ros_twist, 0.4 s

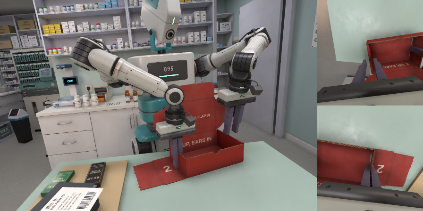R 414 -98 875, -4 0 -100, -1 -100 0, 3. L 427 128 963, -21 1 -98, -2 -100 0, 28. Base. Camera 938 -318 1242, -92 29 -24, 32 94 -9

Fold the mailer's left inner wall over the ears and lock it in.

right_twist: {linear: {x: 0.000, y: 0.000, z: 0.000}, angular: {x: 0.00, y: 0.00, z: 0.00}}
right_gripper: {position: 0.000}
left_twist: {linear: {x: 0.001, y: 0.000, z: -0.003}, angular: {x: 0.00, y: 0.00, z: 0.00}}
left_gripper: {position: 0.000}
cmd_vel: {linear: {x: 0.000, y: 0.000}, angular: {z: 0.000}}
